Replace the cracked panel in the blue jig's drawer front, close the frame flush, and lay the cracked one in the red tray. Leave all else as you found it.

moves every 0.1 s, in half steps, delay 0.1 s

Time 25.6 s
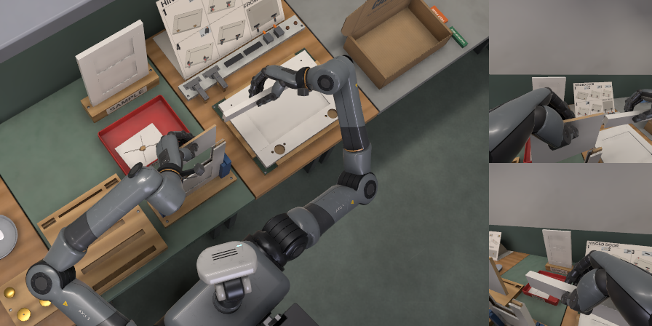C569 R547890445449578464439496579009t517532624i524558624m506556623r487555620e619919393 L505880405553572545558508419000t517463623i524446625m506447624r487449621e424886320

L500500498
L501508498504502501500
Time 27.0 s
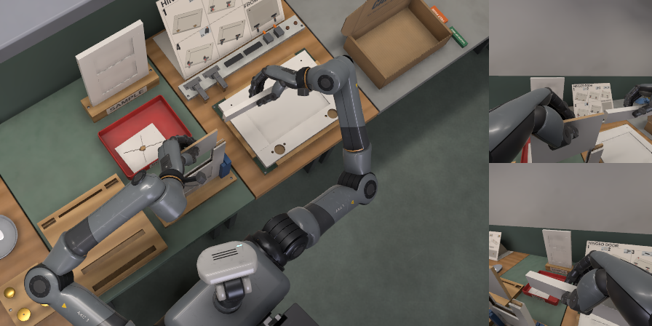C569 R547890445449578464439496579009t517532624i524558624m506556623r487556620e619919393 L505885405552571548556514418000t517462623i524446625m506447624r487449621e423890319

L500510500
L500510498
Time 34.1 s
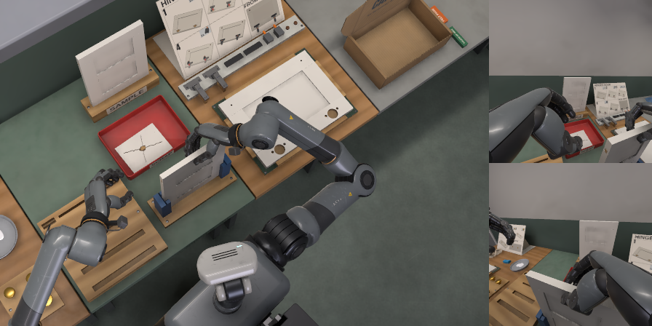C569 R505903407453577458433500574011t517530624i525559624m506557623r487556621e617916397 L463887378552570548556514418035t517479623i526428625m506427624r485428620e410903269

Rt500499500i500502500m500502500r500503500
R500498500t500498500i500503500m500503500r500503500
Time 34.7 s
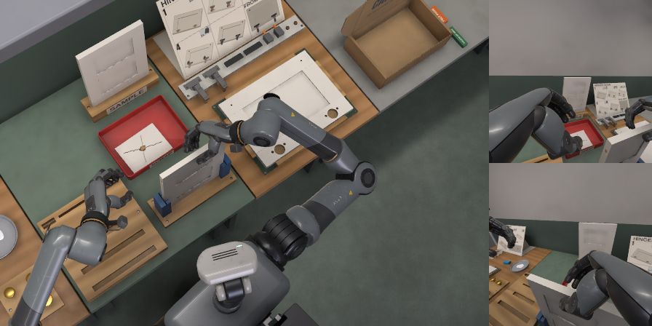C569 R507896408453577457433500574035t517520624i526572625m506572624r485570621e617913399 L463887378552570548556514418035t517479623i526428625m506427624r485428620e410903270

R540430521e496478509
R557438525e497494503
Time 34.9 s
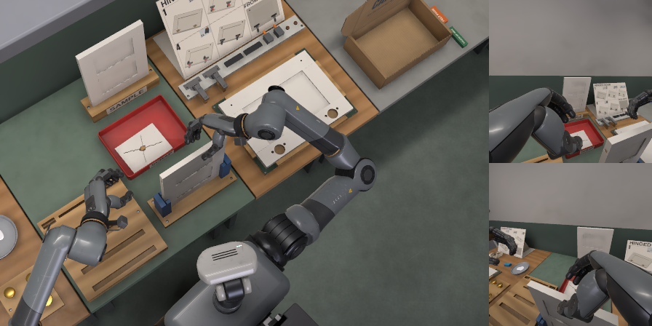C569 R511888410453577458433500574044t517516624i526577625m506577625r485577621e616910400 L462887378553570548556514418035t517479623i526428625m506427624r485428620e410903269

R566448528e501504498
R566460528e503506495
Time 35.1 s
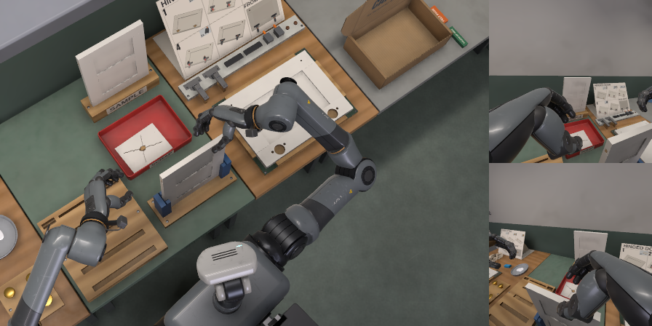C569 R518882413453577457433499574045t517516624i526577625m506577625r485577621e616910400 L462887378553570548556514418035t517479623i526428625m506427624r485428620e410903269

R550474521500500498500e501504498
R532482515
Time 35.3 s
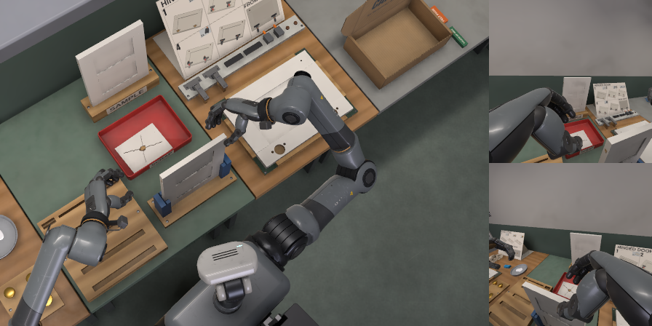C569 R524879415453577457433500574045t517516624i526577625m506577625r485577621e616911399 L463887378552570548556514418035t517479623i526428625m506427624r485428620e410903270

R516490507
hold
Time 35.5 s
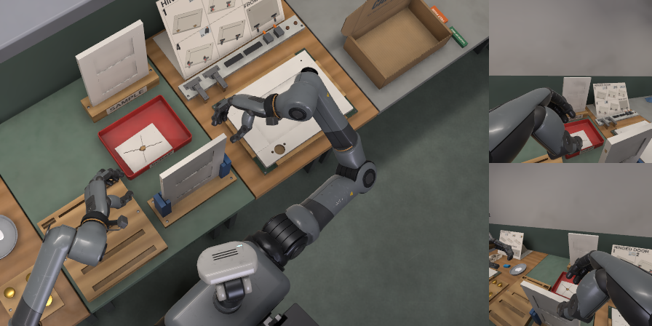C569 R526877416453577457433500574045t517516624i526577625m506577625r485577621e616911399 L463887378553570548556514418035t517479623i526428625m506427624r485428620e410903269

hold
hold
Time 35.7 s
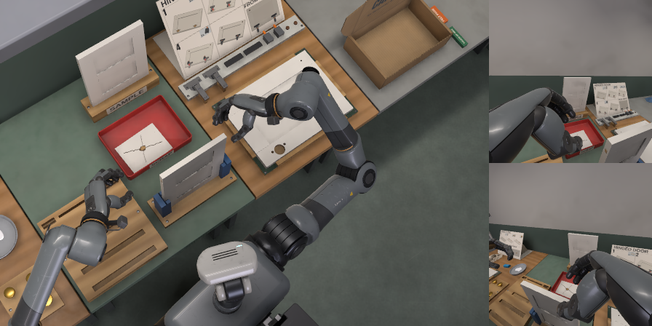C569 R526877416453577457432500574045t517516624i526577625m506577625r485577621e616911399 L463887378553570548556514418035t517479623i526428625m506427624r485428620e410903269

hold
hold
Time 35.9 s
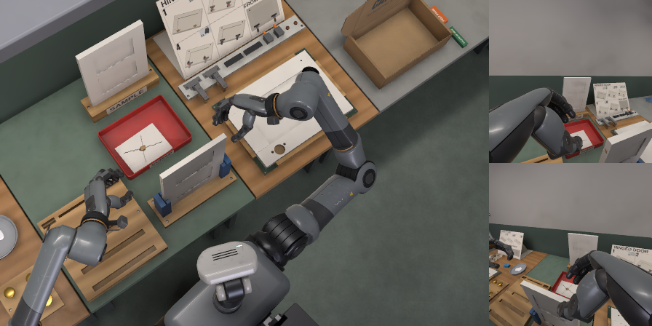C569 R526877416453578457432500574045t517516624i526577625m506577625r485577621e616911399 L463887378553570548556514418035t517479623i526428625m506427624r485428620e410903269

hold
hold
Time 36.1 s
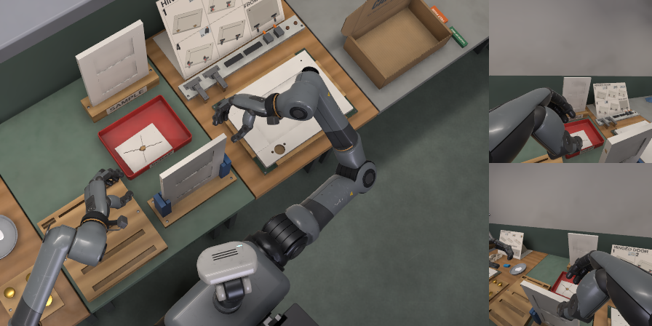C569 R526877416454578457432500574045t517516624i526577625m506577625r485577621e616911399 L462887378552570548556514418035t517479623i526428625m506427624r485428620e410903269

hold
hold
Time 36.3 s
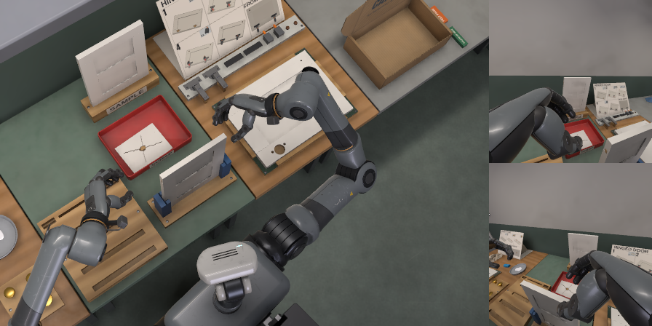C569 R526877416454578457432500574045t517516624i526577625m506577625r485577621e616911399 L462887378552570548556514418035t517479623i526428625m506427624r485428620e410903269

done
